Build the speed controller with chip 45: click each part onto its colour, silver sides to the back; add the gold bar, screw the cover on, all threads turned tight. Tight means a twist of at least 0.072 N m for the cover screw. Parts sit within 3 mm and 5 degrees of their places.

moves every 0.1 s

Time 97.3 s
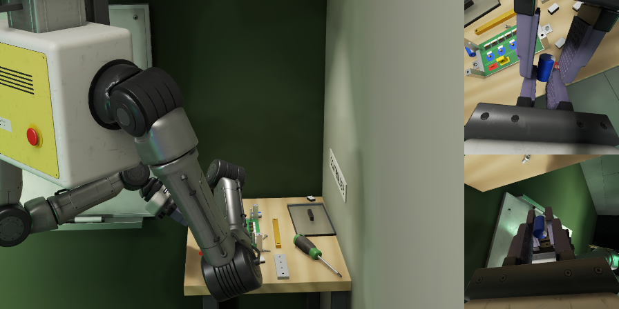C520 R471690672452570553457534416030e497675567 L471697675578561487458536417017e364681643

hold
hold
hold
hold
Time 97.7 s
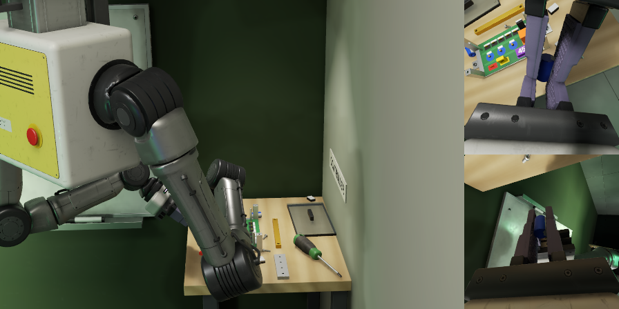C520 R471690672452570553457534416017e497675567 L471697675578561487458536417017e364681643

hold
hold
L500500500500500500512
hold
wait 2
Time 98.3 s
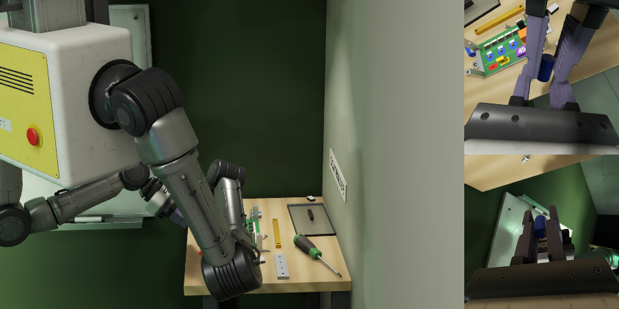C520 R471690672452570553457534416017e497675567 L471697675578561487458536417029e364681643

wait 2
R501499500 L499499501
R503497498 L496496501
R506495496501498498500 L491493501
R509494496501495494500e508496500 L487490501
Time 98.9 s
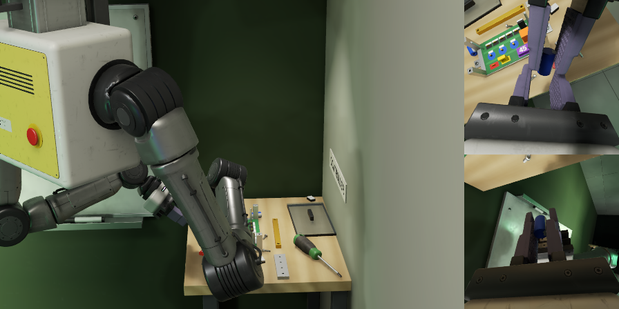C520 R473689671452570553458535416017e498674567 L470695675578561487458536417029e362681643

R512497499502489489500 L487491502
R514502505504483483500 L490492502e489498505
R516506509504478479500 L494495501e493499504
R516508510504475477500
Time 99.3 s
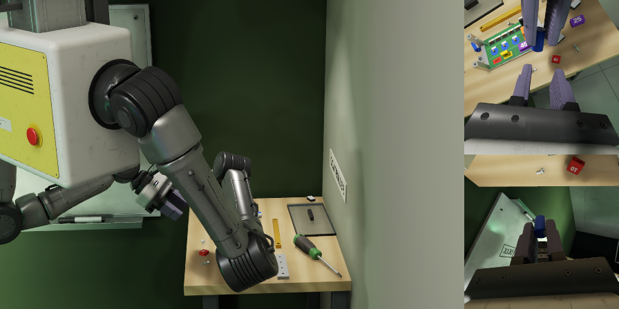C520 R478690672458578546486544411017e506670571 L465692676578561487458536417029e358680645

R516509510503474477500
R517510510502473478500
R517510511501472480500
R516509511501471481500
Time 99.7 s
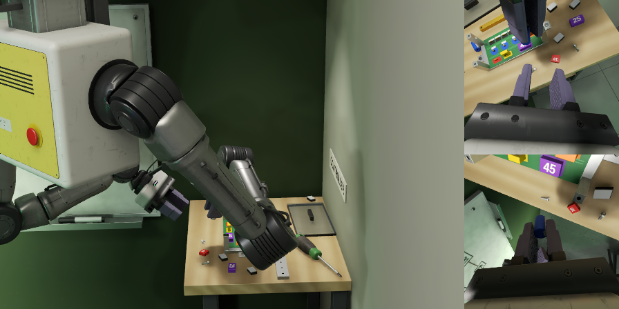C520 R485694676469589533535543417017e515663581 L465692676578561487458536417029e358680644

R515509510500470481500
R516509510499469482500
R516509510497469483500e508483526
R516508511496469485500
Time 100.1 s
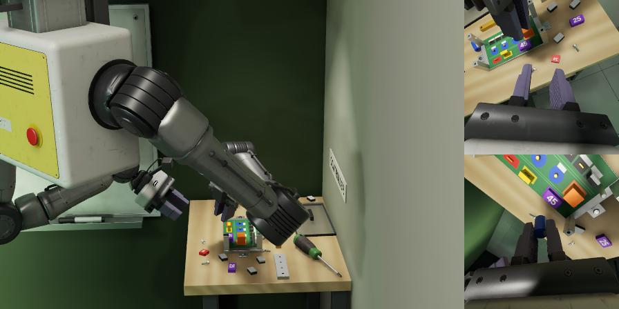C520 R492697680481596520576527441017e521655592 L465692676578561487458536417029e358680644

R515508510495468486500
R517508510495468487500
R516509510494469488500
R514510509494472490500
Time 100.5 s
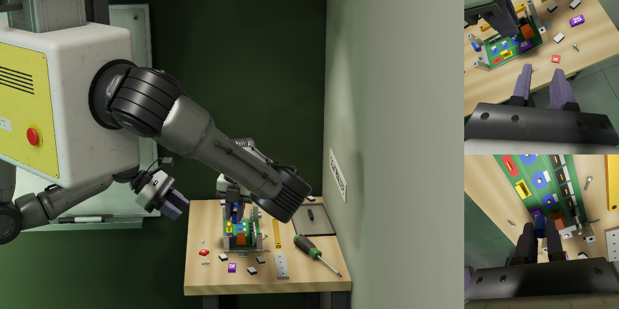C520 R499701684494600506598508480017e523647603 L465692676578561487458536417029e358680644

R510511507495478493500
R507513504497487495500
R503514502498494498500
R501511501
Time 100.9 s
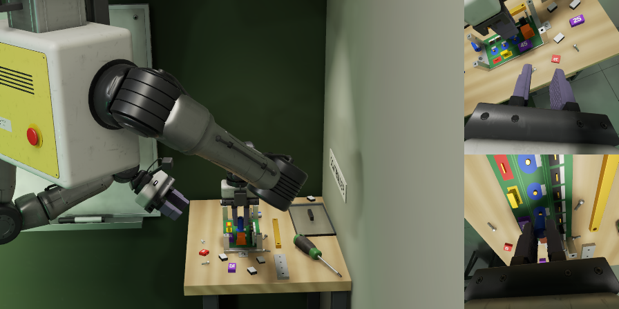C520 R502706686500600500600500502017e521645608 L465692675578561487458536417029e358680644

R500506500500499500500
hold
R500501499
hold
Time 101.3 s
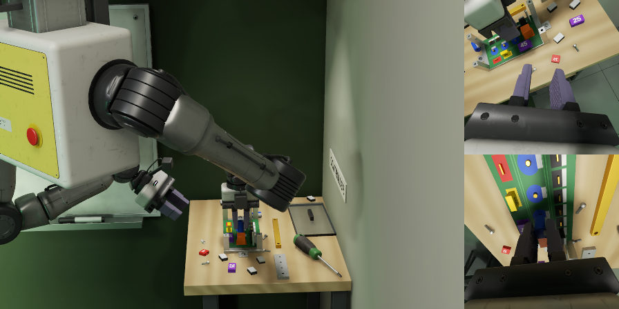C520 R502708686500600500600500503017e520646608 L465692676578561487458536417029e358680644

hold
R500501500500501500500
R500502500
R499504500
R499506500
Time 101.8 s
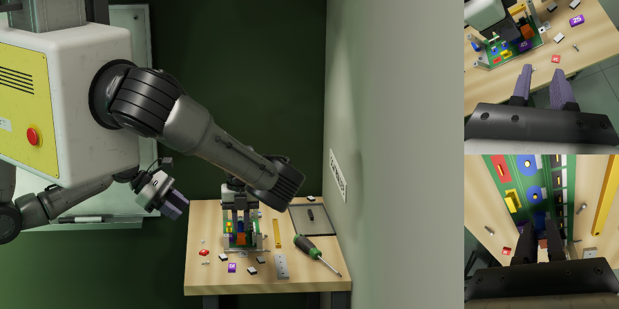C520 R502709686500600500600500502017e520646608 L465692676578561487458536417029e358680644

R499508500
R500510500
R500513500
R500515500
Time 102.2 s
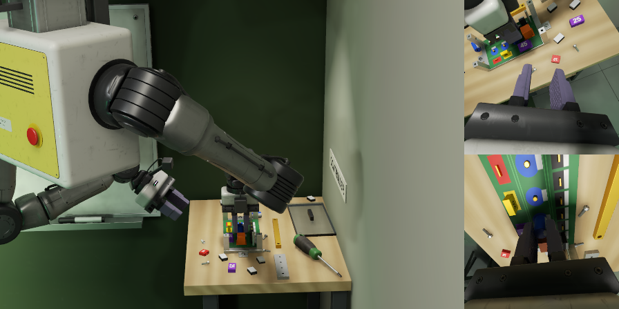C520 R502711686500600500600500503017e519647609 L465692675578561487458536417029e358680644

R499514500500501500500
R499515500
R499512500
R500508499
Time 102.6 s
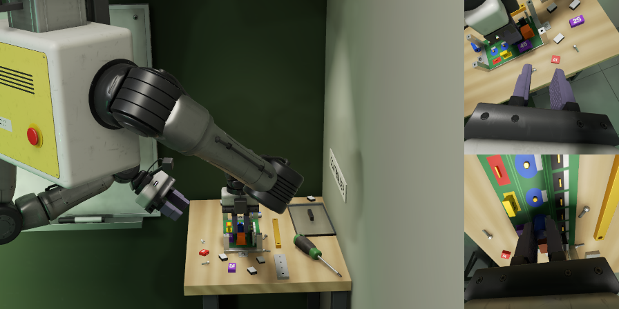C520 R502711686500600500600500502017e519647609 L466692675578561487458536417029e358680644

R500503499 L499499501
R500499500
hold
hold
hold
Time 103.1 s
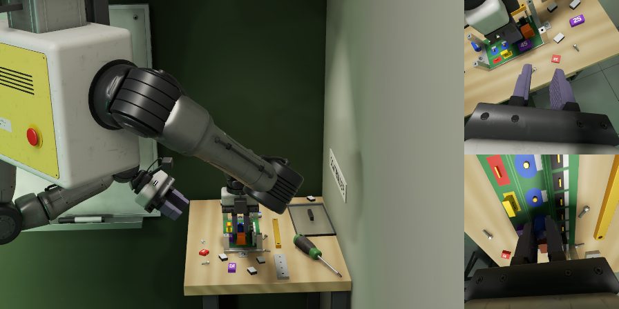C520 R502711686500600500600500502017e519647609 L465692676578561487458536417029e358680644

R499499500500500500510
R500499500500500500509
hold
hold
R500499499
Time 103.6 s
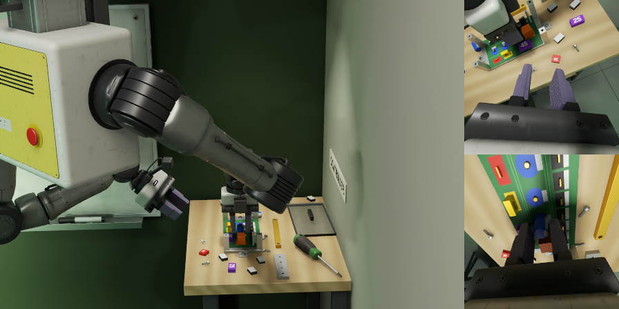C520 R502711686500600500600500502026e519647608 L465692676578561487458536417029e358680644

hold
hold
R500498500
R500494500 L500500501500501500505
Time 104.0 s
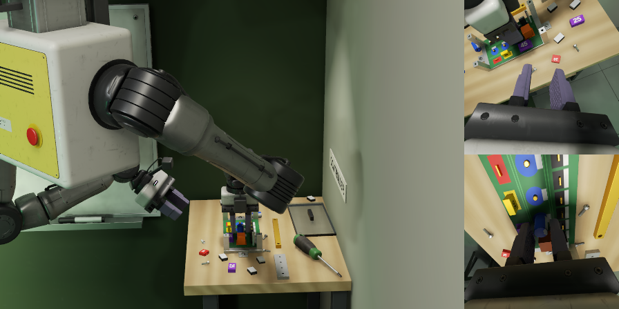C520 R502710686500600500600500502026e520646608 L465692676578561487458536417029e358680644

R501486500501500499500 L504502508503503503500
R503479499503500498500 L509505517508506506500
R511473495508500492500 L517509531515512511500
R518468491514500486500 L523513541520518515500
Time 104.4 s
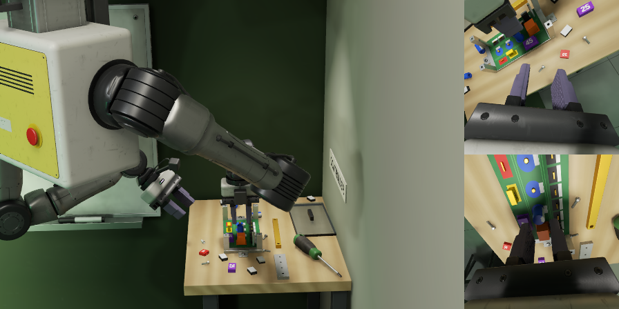C520 R503702685505600505600495502026e524644605 L469694682572569487448541425034e363681654

R525466486520500482500 L526514549521522518500
R526467485522500480500 L526514551520523519500
R521474486519500483500e518496468 L526514552519525520500
R513482491513499488500e510499478 L526514552517526520500
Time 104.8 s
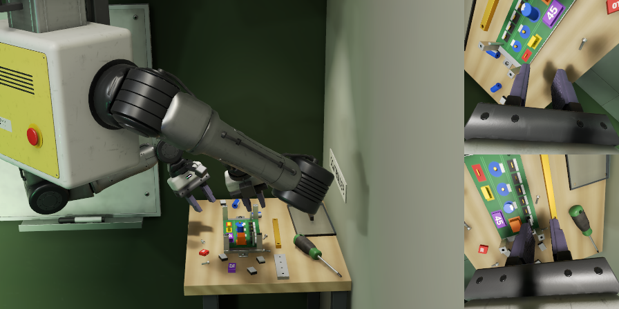C520 R513689679531590532595469496026e534641591 L480700702547588491417540461034e382675682

R507491496507500494500 L525513553515527520500
R503497499502500498500 L525512551513528520500
L524511547510527520500
L522510544507525518500
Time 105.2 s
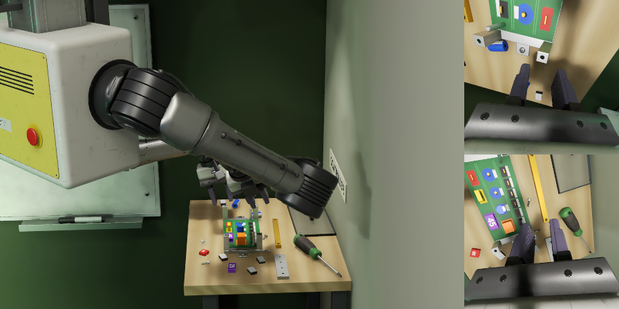C520 R514687678536586537593464495026e535641588 L491705723518598496402518503034e405660699

L518508536505520515500
L512507526503515511500
L507504514502509506500
hold
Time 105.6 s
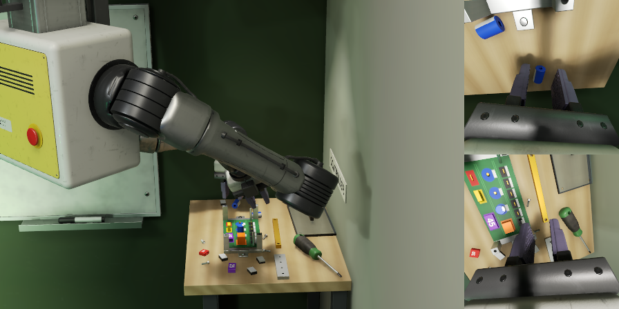C520 R515687678536586537593464495026e535641588 L498708735501600499404501527034e423647702

hold
L499501499500500500500
hold
hold
hold
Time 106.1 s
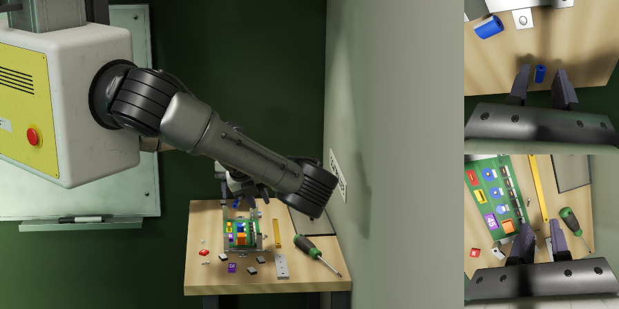C520 R514687678535586537593464495026e535641588 L497708735501600500404501527034e424647702

L500505500
L500509501
L500514501500499501500
L500516501
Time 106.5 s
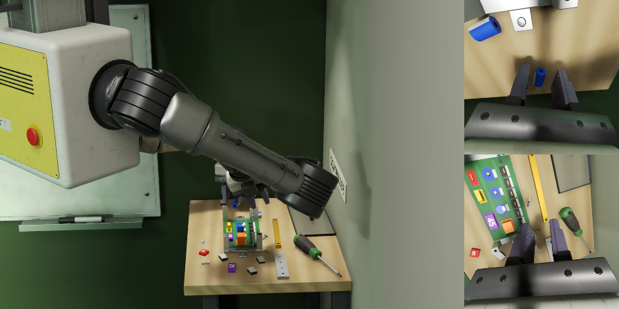C520 R514687678535586537593464495026e535641588 L497711735500600499404500527034e425646701

L501516500
L500513499
L500509500
L500506500
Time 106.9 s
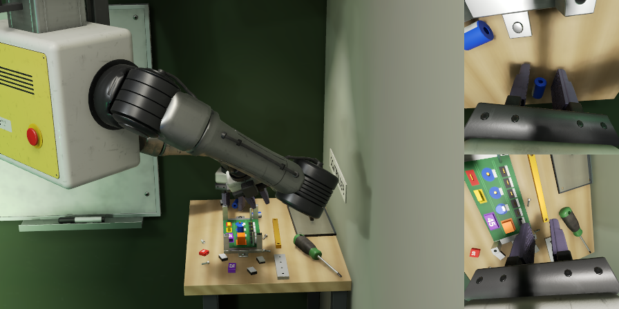C520 R514687678535586537593464495026e535641588 L497717735500600500404500527034e429646699

hold
L500501500
L500500500501500500477
hold
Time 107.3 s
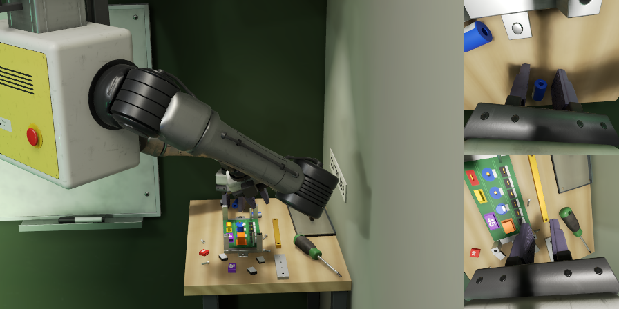C520 R514687678535586537593464495026e535641588 L498717735500600500404500527034e429645699

L500500500500500500500
hold
L500500500
hold
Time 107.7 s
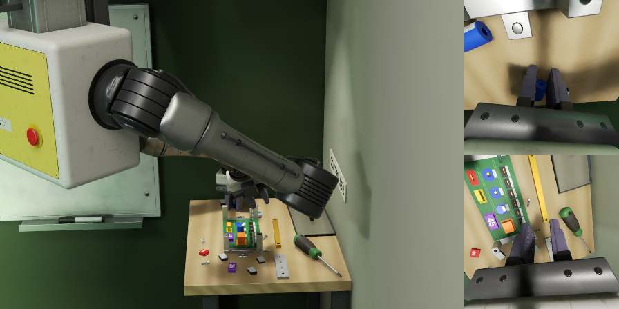C520 R514687678535586537593464495026e535641588 L498717735500600500404500527017e429645699

hold
hold
Re496507497
Re488518493
Re482526491
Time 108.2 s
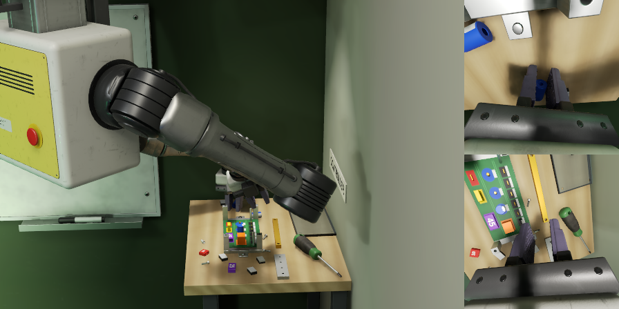C520 R515687678535586537593464495026e533644587 L498717735500600500404500527017e429645699

Re479528491
Re477529491
Re474528492
Re472527494
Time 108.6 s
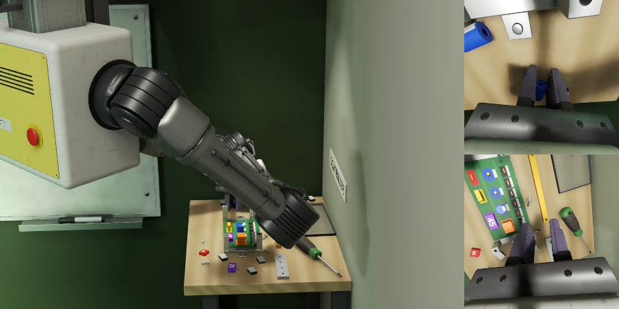C520 R514687678535586537593464495026e523655584 L498717735500600500404500527017e429645699

Re474523495
R500501500
hold
hold
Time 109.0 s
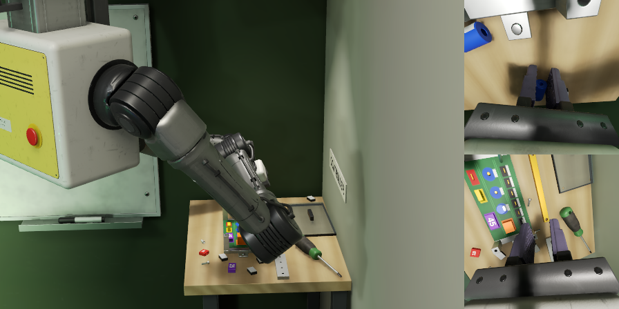C520 R514687678535586537593464495026e517661583 L498717735500600500404500527017e429645699

hold
hold
L500498500
L500494500
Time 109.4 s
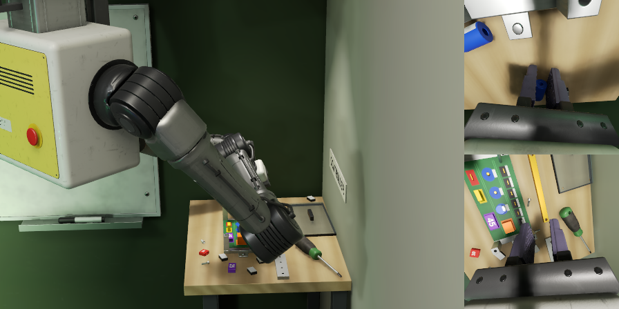C520 R514687678535586537593464495026e517661583 L498717735500600500404500527017e429645699

L499487500501500499500
L498483499502501498500
L495483495507504493500
L491485491512507488500
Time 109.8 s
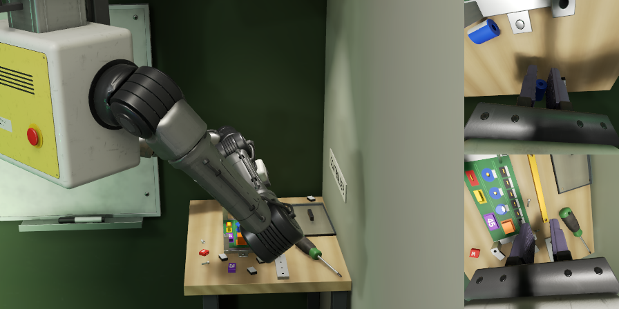C520 R515687678535586537593464495026e517661583 L497710734507600507405505530017e421650701

L485489486518510484500e438528505
R499500500500500500505 L483492483523513481500
R495500504500503502500 L482493481527514479500
R488499508499506506500e499496515 L482492479528513479500
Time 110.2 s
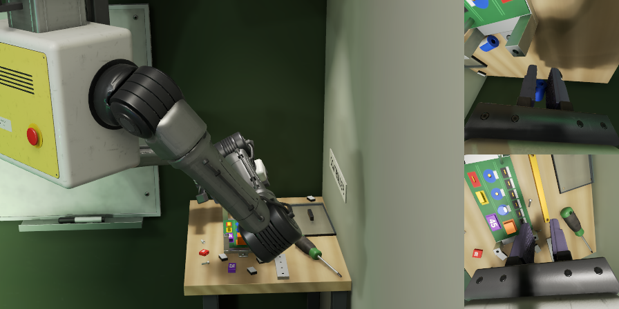C520 R513687679534587536594466493030e516661583 L489706727537587534415516550017e394661702

R475498516497512512500e499491530 L481491479529512480500
R466497524496518516500e488493542 L482490480531511481500
R457496530495522519500e470501548 L481489480532510482500
R453496531493524520500e458503549 L480489479533509483500
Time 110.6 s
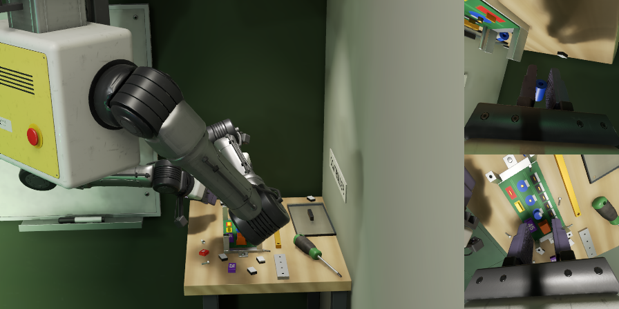C520 R499686689521595524594487469031e511660598 L481702719563553557428513568017e373667696

R454496531492525519500 L480489478532507484500
R456496530491524517500 L482489480531505485500e472511469
R457496528490524515500 L485492483525503488500e481506480
R457496528489523514500e463483541 L489494487519502491500
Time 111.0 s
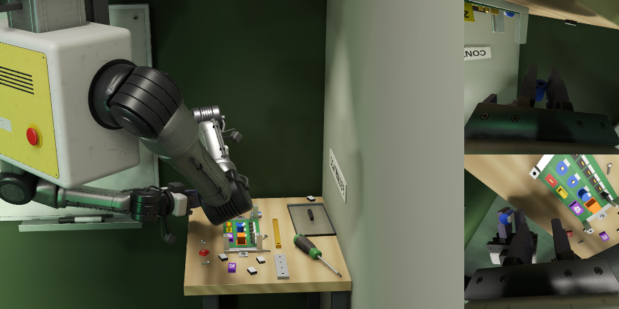C520 R480684702502600506579503438031e493658618 L474698712573515566433499574017e361672685

R464496524491520511500e478479535 L493496493512502495500
R476496518493514508500e491480525 L498499496505501498500
R488498509496508504500e497488513
hold
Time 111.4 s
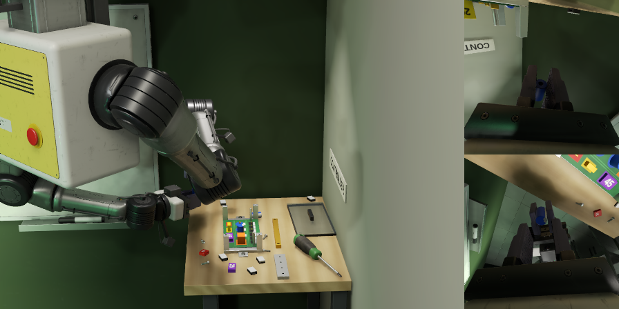C520 R472683709492600498566504425031e487650629 L473697710575508566434495575017e359672683

R499500500
hold
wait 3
R501500500
hold
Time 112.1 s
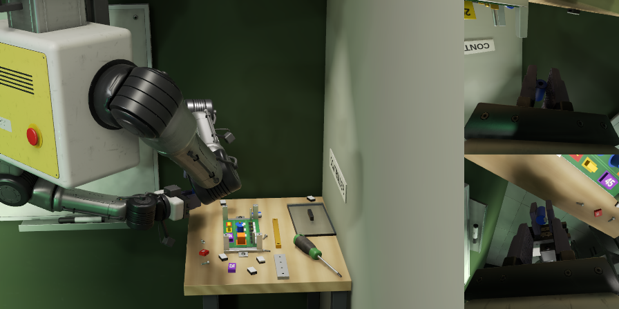C520 R472683708492600498566504425031e487650629 L473697710574508566434495575017e359672683

hold
hold
R499504500500501501500
R499508499e504499499
R499511499499501502500e506499499
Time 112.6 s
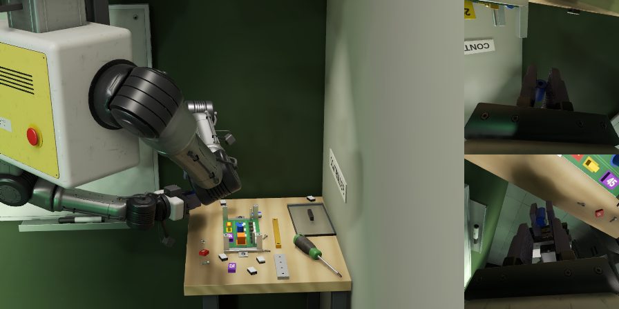C520 R471685708491600498565505425031e488650629 L473697710574508566434495575017e359672683

R499512499e505500499
R499512499e501502498
R499511499
R499508500
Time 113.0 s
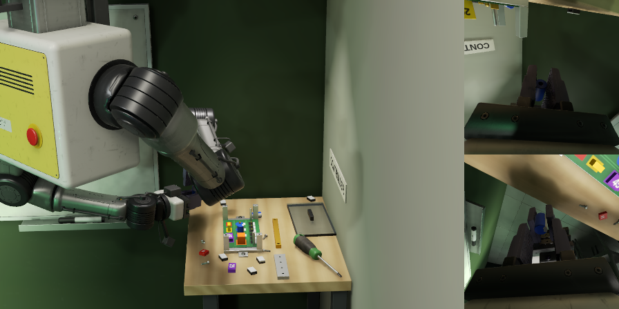C520 R471689708490599498565505424031e489650629 L473697710574508566434495575017e359672683

R499506500
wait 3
R500500500500500500470
hold
R500500500
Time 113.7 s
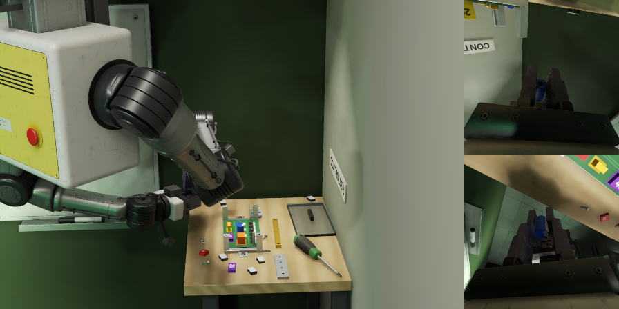C520 R471691708490599498565505424031e488651628 L473697710575508566434495575017e359672683

hold
hold
hold
hold
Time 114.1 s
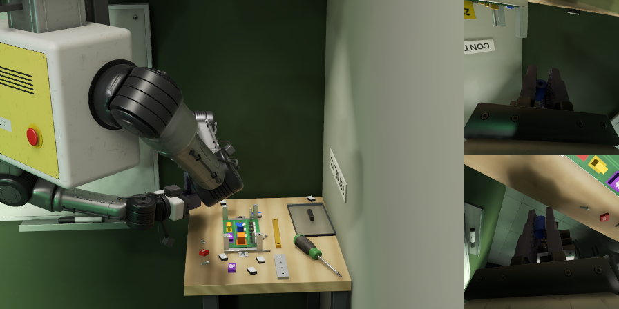C520 R471691708490599498565505424017e488651628 L473697710574508566434495575017e359672683

hold
hold
hold
L500500500500500500512
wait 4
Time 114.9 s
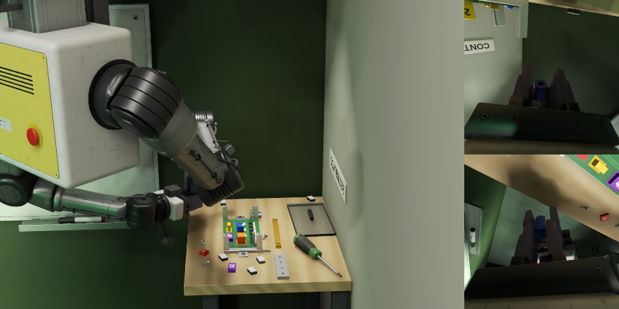C520 R471691708490599498565505424017e488651628 L473697710574508566434495575029e359672683

hold
R501498500 L498500499
R501494500 L496499496
R505493499500497500500 L492499493
R511494496501492500500 L488499489
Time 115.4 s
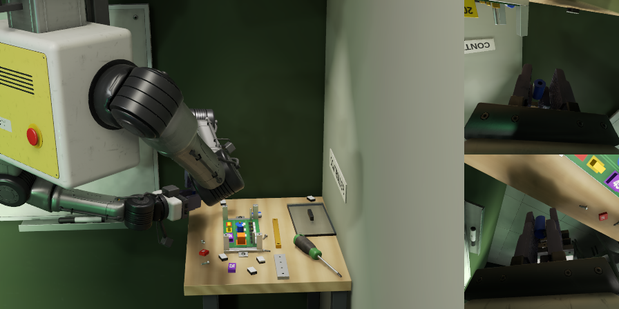C520 R471689708490599498566505425017e489650629 L471697709574508566434495575029e358672683

R522501491502484499500 L488499488
R532511487503474497500 L491499490
R540519484503467496500 L495499494
R543522483503465497500 L497500498
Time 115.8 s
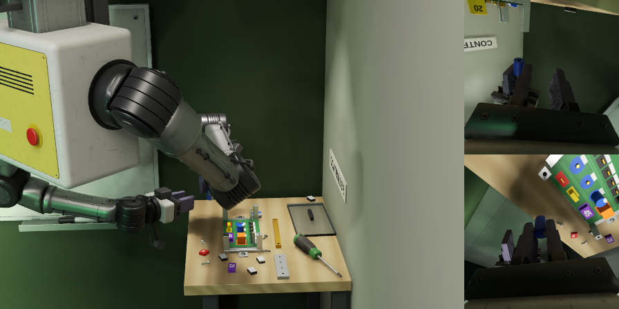C520 R483693703494600498587504451017e499651623 L467697705574508566434496575029e354672681

R542523483503466497500 L499500500
R540523484502467497500
R531522487501474497500
R520521492501483498500
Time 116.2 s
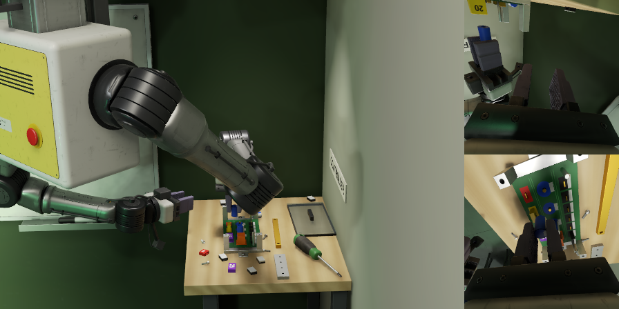C520 R499702696499600499600501494017e509650615 L467697705575508566434495575029e353672681

R509518497501491499500
R503513499
R500507500
R500503500
